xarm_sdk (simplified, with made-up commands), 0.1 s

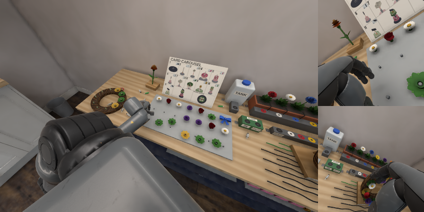R 520 -312 420, 0 0 -100, 100 0 0, 96, tips 17 -13 122, 29 106 123, 6 107 125, -18 107 121. L 339 410 76, 0 0 -100, -82 -57 0, 62, tips 17 -8 124, 27 -86 125, 6 -86 125, -13 -40 66. Base. Head 45 50. Camera 104 54 648, 46 46 -76, 71 -71 0
right.set_servo_cartesian([519.5, -311.9, 419.5, -180.0, 0.0, 90.0])
right.set_gripper_position(850)
right.move_thumb(16.8, -12.7, 121.9)
right.move_index(29.1, 106.0, 123.5)
right.move_middle(5.6, 107.0, 124.6)
right.move_ring(-18.0, 106.8, 121.1)
left.set_servo_cartesian([338.9, 410.5, 76.5, -180.0, 0.3, -55.1])
left.set_gripper_position(550)
left.move_thumb(17.1, -7.7, 123.6)
left.move_index(27.2, -86.4, 124.9)
left.move_middle(5.6, -86.3, 124.9)
left.move_ring(-13.1, -40.2, 66.3)
base.move(0.0, 0.0, 0.0)
head.move(45.0, 49.9)

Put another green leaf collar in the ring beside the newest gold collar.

right.set_servo_cartesian([519.8, -311.8, 419.4, -180.0, 0.0, 90.0])
left.set_servo_cartesian([357.6, 366.4, 71.9, -179.9, 0.0, -60.9])
left.set_gripper_position(553)
left.move_thumb(17.2, -7.3, 123.6)
left.move_index(26.9, -85.7, 124.9)
left.move_middle(5.6, -85.6, 125.0)
left.move_ring(-13.2, -40.2, 66.2)
head.move(44.9, 49.9)
